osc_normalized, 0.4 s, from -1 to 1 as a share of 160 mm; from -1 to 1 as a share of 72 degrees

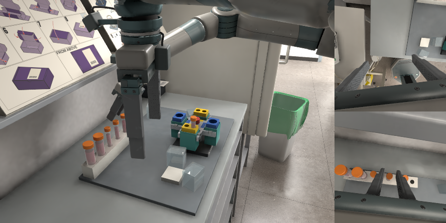R 853 -170 1059, 53 -14 -83, -25 -97 0, 34. L 635 205 1231, 0 0 -100, 0 -100 0, 128. Base. Camera 523 620 1484, 15 -88 -45, -99 -16 -2

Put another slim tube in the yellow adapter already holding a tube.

[-0.006, 0.003, -0.173, 0.004, 0.000, 0.003, 0.46, 0.000, 0.000, 0.000, 0.000, 0.000, 0.000, -1.00, 0.000, 0.000, 0.000]
